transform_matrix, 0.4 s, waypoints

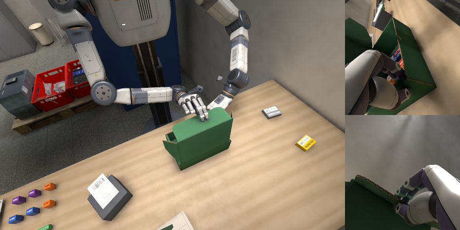R 506 132 234, 96 13 -24, 23 3 97, 0, tips 16 39 123, 24 52 126, 6 52 125, -10 43 56, -22 42 51. L 428 226 64, 31 -9 -95, -16 98 -14, 3, tips 16 -38 124, 25 -55 126, 8 -57 125, -10 -43 56, -22 -42 51. Base. Camera 824 -21 726, -60 8 -79, 26 96 -11
right matrix: -0.129 0.234 0.964 0.506 0.992 0.030 0.126 0.132 0.001 0.972 -0.236 0.234; gripper: 0.000; thumb: 0.016 0.039 0.123; index: 0.024 0.052 0.126; middle: 0.006 0.052 0.125; ring: -0.010 0.043 0.056; little: -0.022 0.042 0.051
left matrix: -0.936 -0.160 0.314 0.428 -0.196 0.977 -0.086 0.226 -0.293 -0.142 -0.946 0.064; gripper: 0.003; thumb: 0.016 -0.038 0.124; index: 0.025 -0.055 0.126; middle: 0.008 -0.057 0.125; ring: -0.010 -0.043 0.056; little: -0.022 -0.042 0.051
base: 0.000 0.000 0.000

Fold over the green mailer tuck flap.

right matrix: -0.126 0.271 0.954 0.476 0.992 0.035 0.121 0.127 -0.001 0.962 -0.273 0.228; thumb: 0.019 0.065 0.110; index: 0.019 0.035 0.117; middle: 0.005 0.037 0.116; ring: -0.010 0.042 0.056; little: -0.021 0.041 0.051
left matrix: -0.937 -0.161 0.309 0.427 -0.196 0.977 -0.086 0.227 -0.288 -0.141 -0.947 0.060; gripper: 0.000; thumb: 0.022 -0.069 0.108; index: 0.020 -0.039 0.118; middle: 0.005 -0.039 0.116; little: -0.021 -0.042 0.051
